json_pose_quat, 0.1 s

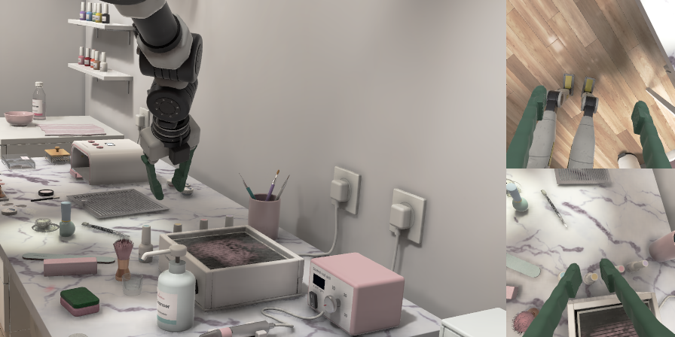R 541 -573 152, 55 24 -80, 70 -65 29, 28. L 348 -66 230, 0 0 -100, 0 -100 0, 124. Camera -676 -1079 490, 94 26 -22, 28 -96 6
{"right": {"position": [0.541, -0.573, 0.152], "rotation": [0.014, 0.851, 0.417, 0.318], "gripper": 0.028}, "left": {"position": [0.348, -0.066, 0.230], "rotation": [0.000, -1.000, 0.000, 0.000], "gripper": 0.124}}

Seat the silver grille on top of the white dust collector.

{"right": {"position": [0.574, -0.533, 0.148], "rotation": [0.010, 0.857, 0.419, 0.300]}, "left": {"position": [0.349, -0.066, 0.230]}}
